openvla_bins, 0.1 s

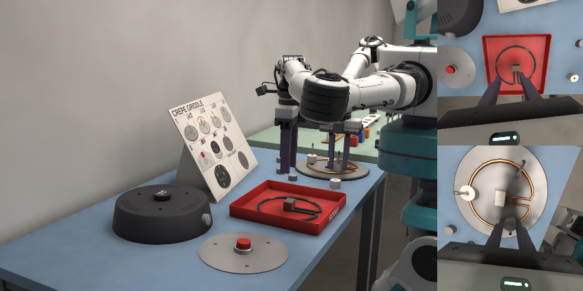R 405 69 1607, 0 97 25, 90 11 -43, 33. L 185 53 1258, 0 97 25, 39 -22 89, 52. Base. Camera 502, 0 -97 -25

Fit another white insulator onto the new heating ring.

128 128 128 128 128 128 100 128 128 128 128 128 128 104 128 128 128
